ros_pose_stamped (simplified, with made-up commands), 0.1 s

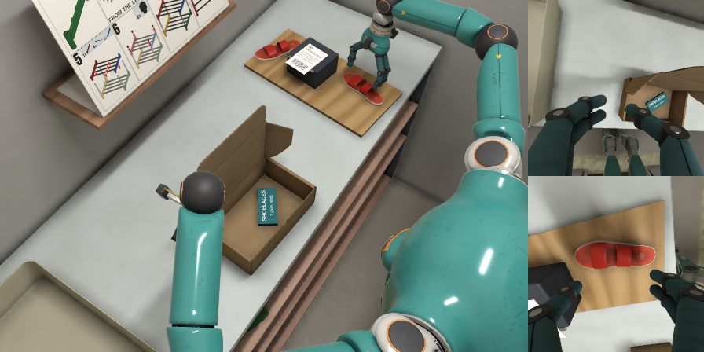R 507 -543 95, 6 17 -98, -96 28 -1, 95, tips 0 -57 146, 12 55 147, -12 56 147. L 520 217 283, 31 -14 -94, 6 -98 16, 26, tips 0 22 145, 12 -21 147, -12 -21 147. Base. Camera 121 565 1195, 32 -47 -82, -83 -56 0
right_pose: {position: {x: 0.5070, y: -0.5433, z: 0.0949}, orientation: {x: -0.597, y: 0.797, z: 0.048, w: 0.075}}
right_gripper: {position: 0.0946}
right_thumb: {thumb_x: 0.0000, thumb_y: -0.0565, thumb_z: 0.1457}
right_index: {index_x: 0.0115, index_y: 0.0547, index_z: 0.1469}
right_middle: {middle_x: -0.0115, middle_y: 0.0556, middle_z: 0.1468}
left_pose: {position: {x: 0.5201, y: 0.2175, z: 0.2826}, orientation: {x: 0.985, y: 0.042, z: 0.152, w: 0.077}}
left_gripper: {position: 0.0262}
left_thumb: {thumb_x: 0.0000, thumb_y: 0.0221, thumb_z: 0.1454}
left_index: {index_x: 0.0115, index_y: -0.0211, index_z: 0.1468}
left_middle: {middle_x: -0.0115, middle_y: -0.0213, middle_z: 0.1467}
base: {forward: 0.0000, left: 0.0000, turn_left: 0.000}

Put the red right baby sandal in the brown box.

right_pose: {position: {x: 0.5107, y: -0.5590, z: 0.0935}, orientation: {x: -0.583, y: 0.808, z: 0.049, w: 0.075}}
right_gripper: {position: 0.0945}
right_thumb: {thumb_x: 0.0000, thumb_y: -0.0568, thumb_z: 0.1457}
right_index: {index_x: 0.0115, index_y: 0.0542, index_z: 0.1469}
right_middle: {middle_x: -0.0115, middle_y: 0.0558, middle_z: 0.1464}
left_pose: {position: {x: 0.5202, y: 0.2174, z: 0.2821}, orientation: {x: 0.985, y: 0.042, z: 0.151, w: 0.077}}
left_gripper: {position: 0.0261}
left_thumb: {thumb_x: 0.0000, thumb_y: 0.0221, thumb_z: 0.1455}
left_index: {index_x: 0.0115, index_y: -0.0210, index_z: 0.1469}
left_middle: {middle_x: -0.0115, middle_y: -0.0214, middle_z: 0.1467}
base: {forward: 0.0000, left: 0.0001, turn_left: 0.000}
